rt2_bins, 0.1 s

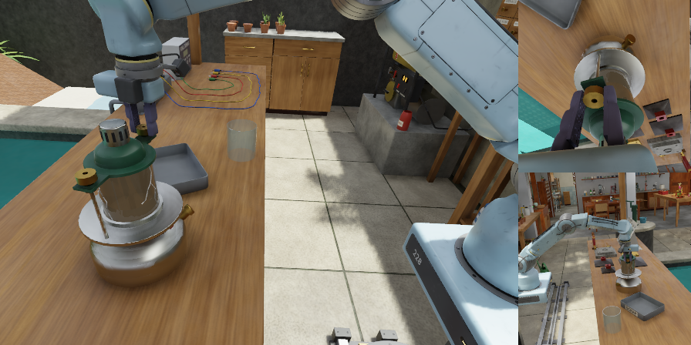R 695 -125 235, 0 0 -100, -97 26 0, 23. Base. Camera 504 343 460, -1 -84 -55, -100 -2 5

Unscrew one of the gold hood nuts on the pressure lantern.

0 128 127 128 128 128 154 205 128 128 128
